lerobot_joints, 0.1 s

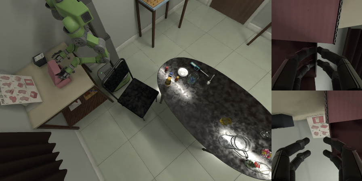R joints -34 -50 29 116 -64 -50 6, 453 -148 133, 99 -14 -8, 15 98 10, 32, tips 18 -24 146, 18 24 147, -18 24 146, -18 -24 146. L joints -35 -43 36 104 -61 -49 0, 498 103 122, 99 9 -9, -10 99 -7, 0, tips 19 6 146, 18 -7 145, -18 -7 146, -18 6 146. Torso joints 632. Base. Camera 97 1104 1092, -12 -34 -93, -78 61 -13
{"right_j1.pos": -34.1, "right_j2.pos": -50.1, "right_j3.pos": 29.1, "right_j4.pos": 116.3, "right_j5.pos": -64.3, "right_j6.pos": -50.4, "right_j7.pos": 6.3, "right_grip.pos": 26, "right_thumb_x.pos": 18.1, "right_thumb_y.pos": -24.4, "right_thumb_z.pos": 146.2, "right_index_x.pos": 18.4, "right_index_y.pos": 23.9, "right_index_z.pos": 146.7, "right_middle_x.pos": -18.4, "right_middle_y.pos": 23.7, "right_middle_z.pos": 146.4, "right_ring_x.pos": -18.4, "right_ring_y.pos": -24.0, "right_ring_z.pos": 146.2, "left_j1.pos": -34.8, "left_j2.pos": -43.2, "left_j3.pos": 35.9, "left_j4.pos": 104.2, "left_j5.pos": -61.3, "left_j6.pos": -48.9, "left_j7.pos": 0.4, "left_grip.pos": 0, "left_thumb_x.pos": 18.7, "left_thumb_y.pos": 5.7, "left_thumb_z.pos": 146.1, "left_index_x.pos": 18.4, "left_index_y.pos": -7.3, "left_index_z.pos": 145.4, "left_middle_x.pos": -18.4, "left_middle_y.pos": -7.1, "left_middle_z.pos": 146.4, "left_ring_x.pos": -18.4, "left_ring_y.pos": 6.0, "left_ring_z.pos": 146.2, "t1.pos": 632.3, "forward.pos": 0.0, "left.pos": 0.0, "turn_left.pos": 0.0}

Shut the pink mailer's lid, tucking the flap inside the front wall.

{"right_j1.pos": -37.4, "right_j2.pos": -47.9, "right_j3.pos": 32.7, "right_j4.pos": 117.5, "right_j5.pos": -54.9, "right_j6.pos": -69.0, "right_j7.pos": 11.5, "right_grip.pos": 47, "right_thumb_x.pos": 18.1, "right_thumb_y.pos": -38.2, "right_thumb_z.pos": 146.3, "right_index_x.pos": 18.4, "right_index_y.pos": 38.1, "right_index_z.pos": 146.7, "right_middle_x.pos": -18.4, "right_middle_y.pos": 37.9, "right_middle_z.pos": 146.3, "right_ring_x.pos": -18.4, "right_ring_y.pos": -38.0, "right_ring_z.pos": 146.2, "left_j1.pos": -34.8, "left_j2.pos": -43.1, "left_j3.pos": 35.6, "left_j4.pos": 104.3, "left_j5.pos": -61.8, "left_j6.pos": -48.8, "left_j7.pos": 0.9, "left_grip.pos": 0, "left_thumb_x.pos": 18.7, "left_thumb_y.pos": -10.5, "left_thumb_z.pos": 137.0, "left_index_x.pos": 18.4, "left_index_y.pos": 13.0, "left_index_z.pos": 134.3, "left_middle_x.pos": -18.4, "left_middle_y.pos": 17.6, "left_middle_z.pos": 132.7, "left_ring_x.pos": -18.4, "left_ring_y.pos": -16.5, "left_ring_z.pos": 133.1, "t1.pos": 632.4, "forward.pos": 0.2, "left.pos": 0.0, "turn_left.pos": 0.0}
